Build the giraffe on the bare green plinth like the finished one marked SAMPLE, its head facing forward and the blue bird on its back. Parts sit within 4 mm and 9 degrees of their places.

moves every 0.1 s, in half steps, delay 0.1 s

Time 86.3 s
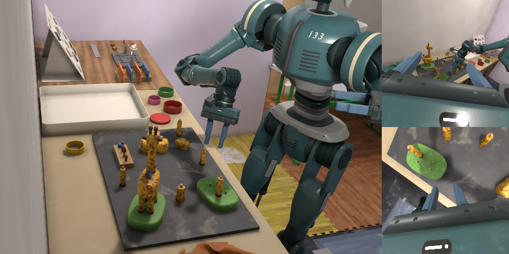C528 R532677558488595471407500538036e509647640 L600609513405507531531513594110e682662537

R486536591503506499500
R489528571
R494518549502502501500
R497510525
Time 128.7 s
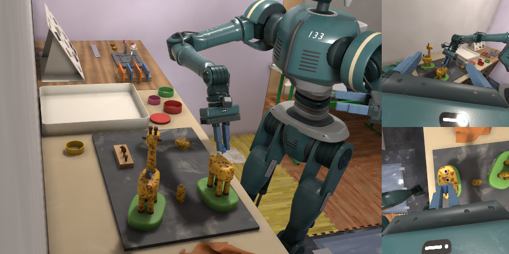C528 R538667536520590461411500455014e499621627 L600609513405507531531513594110e682662538

R504508474
R504510480
R500510489
R500510496
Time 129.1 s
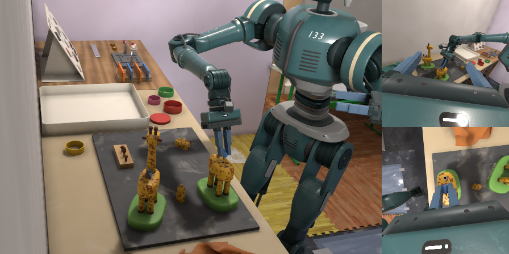C528 R539669531520590462411500455014e501622623 L600609513405507531531513594110e682662538

R500510500
R500512500
R500516500
R500520500
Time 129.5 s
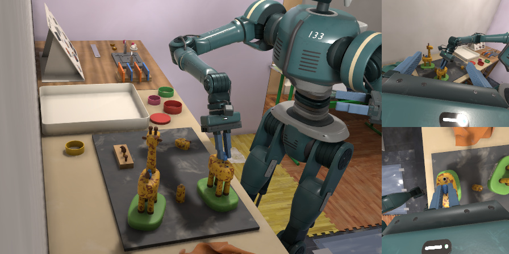C528 R539671531520590461411500455014e502623622 L600609513405507531531513594110e682662538

hold
hold
hold
R499504502500500500510
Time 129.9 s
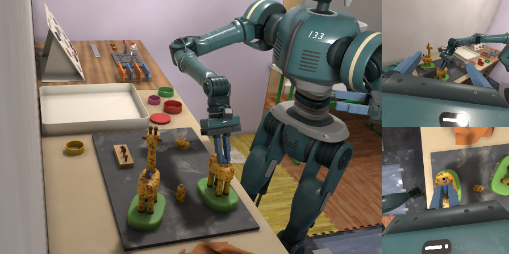C528 R539674530520590461411500455014e502624622 L600609513405507531531513594110e682662538

R499504502500500500509
hold
R502504501
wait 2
R501482503
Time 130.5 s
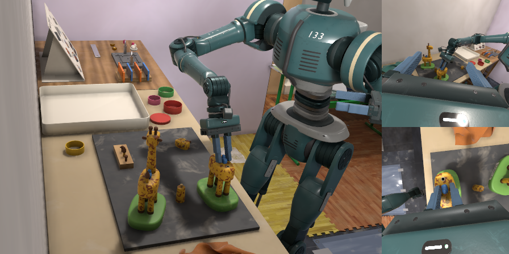C528 R539673530520590461411500455023e502624623 L600609513405507531531513594110e682662538

R499458504
R487444512500502500500
R477450525502504501500
R461472545503512499500
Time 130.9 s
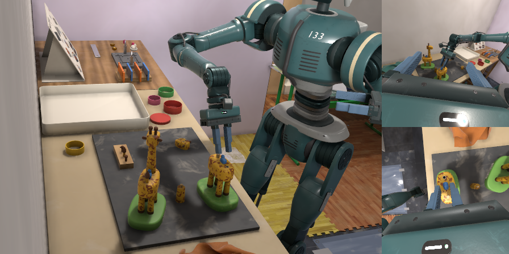C528 R537666532519590461410500455023e501621624 L600609513405507531531513594110e682662538

R447496559502518501500
R438520570504520501500
R432530576504522501500
R427534577504522500500
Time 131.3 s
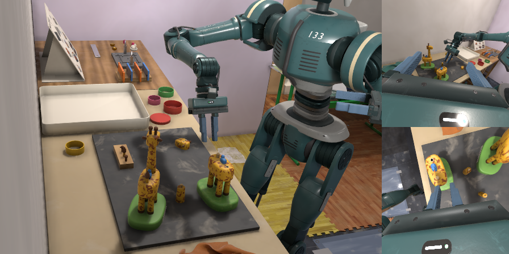C528 R528665543514591461406500465023e496619636 L600609513405507531531513594110e682662538

R420536574504520501500e492500587
R411538568504520501500e497498580
R404540564504522501500e500498571
R409536552504522500500
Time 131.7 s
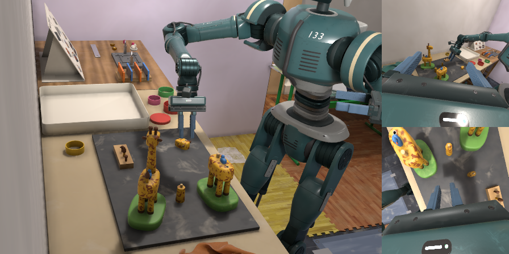C528 R508673560507592461402500482023e494620654 L600609513405507531531513594110e682662538

R413530541503520499500
R418528534502520501500
R414530533504522501500
R409530531504522501500
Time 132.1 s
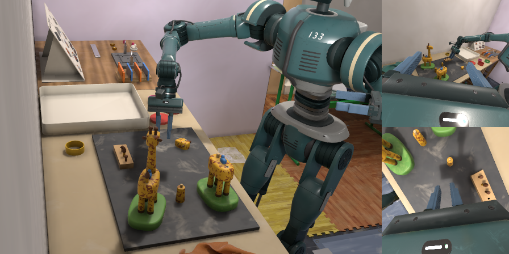C528 R490680568501593462400500497023e495620663 L600609513405507531531513594110e682662537

R406530528504522501500
R406532526504520501500
R410530521503518499500
R429524517503516499500
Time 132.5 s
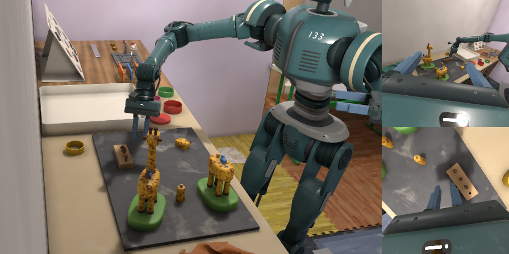C528 R470687574496594465401500512023e495621664 L600609513405507531531513594110e682662537

R450516513502512501500
R474508505
hold
hold
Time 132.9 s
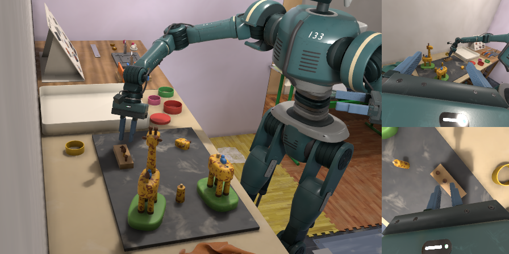C528 R461690576494594466402500519023e495623661 L600609513405507531531513594110e682662537

hold
hold
R498508495
R498518489
R498532484
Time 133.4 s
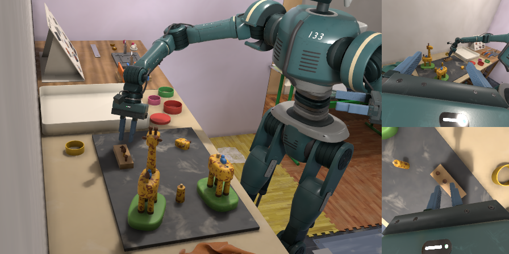C528 R461690576494594466402500519023e495623661 L600609513405507531531513594110e682662537

R498538484
R499534487
R499526491
R500516496
